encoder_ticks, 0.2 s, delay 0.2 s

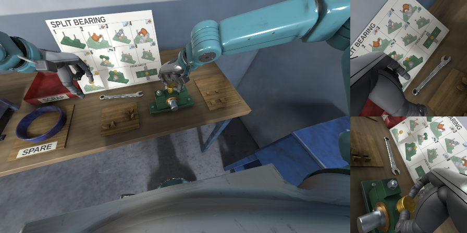R joints 118 36 -113 114 71 -46 50, 500 -67 112, 0 0 -100, 77 63 0, 15, tips 16 26 107, 18 66 108, 6 45 62. L joints 99 60 -75 124 68 -79 53, 496 216 181, 0 0 -100, -98 21 0, 40, tips 16 -9 124, 15 -84 126, 6 -43 74. Torso joints 261. Base. Camera 154 -14 452, 52 -11 -85, -20 -98 0
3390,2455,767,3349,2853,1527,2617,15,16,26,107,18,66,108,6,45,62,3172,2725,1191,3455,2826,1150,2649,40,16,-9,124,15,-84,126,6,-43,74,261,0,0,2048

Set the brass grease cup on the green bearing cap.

3391,2364,791,3387,2737,1255,3104,16,16,25,107,18,67,108,6,45,62,3176,2725,1193,3455,2829,1147,2648,40,16,-9,124,15,-84,126,6,-43,74,259,0,0,2048
